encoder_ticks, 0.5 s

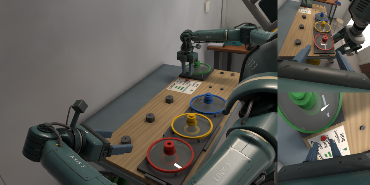R joints 82 55 -84 68 -94 88 -67, 539 -419 926, 0 1 -100, -99 17 0, 36. L joints 58 79 -49 87 -38 100 -86, 381 351 1076, -18 -82 -54, -98 21 0, 80. Torso joints 398. Base. Camera 17 674 1478, 56 -68 -48, -81 -58 -12
2979,2671,1092,2824,983,3044,1288,36,2705,2946,1490,3037,1612,3190,1071,80,398,0,0,2048

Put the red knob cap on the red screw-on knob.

2952,2663,1088,2813,977,3013,1286,36,2705,2946,1490,3037,1612,3190,1071,80,398,0,0,2048
